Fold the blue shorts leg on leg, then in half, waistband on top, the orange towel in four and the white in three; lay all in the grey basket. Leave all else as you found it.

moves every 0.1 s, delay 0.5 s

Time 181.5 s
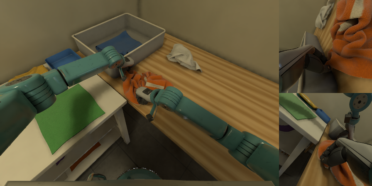C554 R501633331489599513438483576000t514544623i522548625m504545624e582599267 L478626378474594523433500425001t515463626i521445626m504449627e425569298 E500554

hold
R500501500 L500498500i497519491
R500499500t505522489 L501496500m499514492
R500496500 L502494499
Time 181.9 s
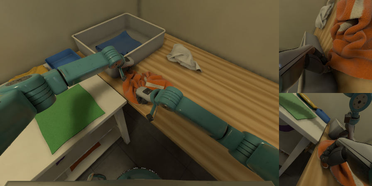C554 R501633331489598514438483576000t515545623i522550625m507545625e582599267 L478626378474594523433500425000t515465626i522449626m504450627e425569298 E500554

R501493500 L502492498
R504488497500505500500 L503488497498499499500
R508483493499511500500 L504485495497499497500
R514478487499514499500 L506481493496499495500
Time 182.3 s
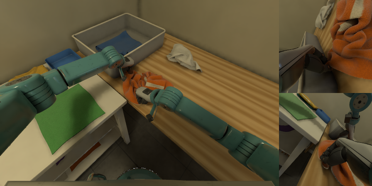C554 R500633331489599513438483576000t513546622i521549625m503545624e581599267 L478626378474594523433500425000t515463626i522449626m507449627e425569298 E500554

R519474484499515499500 L506478493496498495500
R520475483498515499500 L506479493495498495500
R518478485498515499500 L506483494495498495500
R512487490499511499500t503509497i499492496m501501499 L503489497
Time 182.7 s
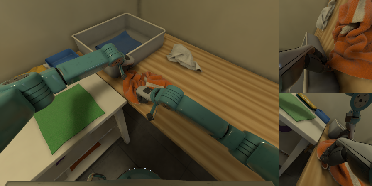C554 R501630330490599513440483578000t513546622i521549625m503545624e582599267 L479622377475594522434500425000t515463626i521449626m505449627e424567298 E500554

R505495496
Rt503508497m501501499
Rt502506497i498493497m500500499
Rt501502498i499495498m500501500
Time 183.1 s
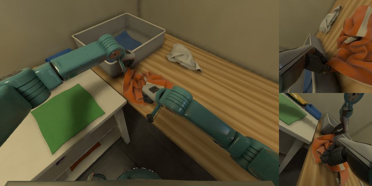C554 R508620324493599513457485589000t513546622i521549625m503545624e582601263 L482614374481597516435500424000t515463626i521449626m505449627e422565299 E500554

Rt500496500i499498499m500503501
R502499500500499500500t500495501i501500500m499504502 L501498499500500499500e497497501
R508496499501496500500t499484502i502511502m498514503 L502492498501499497500e494496500
R515493498502494501500t499469503i502527503m498528504 L503484496501498496500
